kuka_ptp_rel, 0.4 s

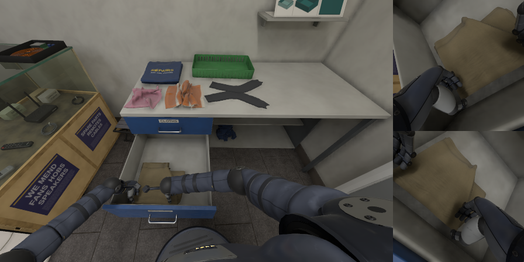R joints 37 2 -91 63 27 -63 86, 389 64 96, -40 9 -91, 91 -11 -41, 30, tips 15 24 124, 21 70 125, 4 70 125, -12 70 121, -28 71 109. L joints 25 37 -59 72 43 -49 20, 443 255 96, -39 7 -92, -89 23 40, 31, tips 15 -24 124, 21 -70 126, 4 -70 125, -12 -70 121, -28 -73 109. Torso joints 633. Base. Head -14 49. Camera 126 -19 923, 64 -16 -75, -25 -97 0

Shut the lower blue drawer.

R: PTP_REL {A1 0.19, A2 0.46, A3 -0.05, A4 1.49, A5 -0.78, A6 -0.96, A7 0.80}
R: GRIP(31.0)
L: PTP_REL {A1 0.10, A2 0.38, A3 0.12, A4 0.89, A5 -0.02, A6 -0.60, A7 0.32}
L: GRIP(31.6)
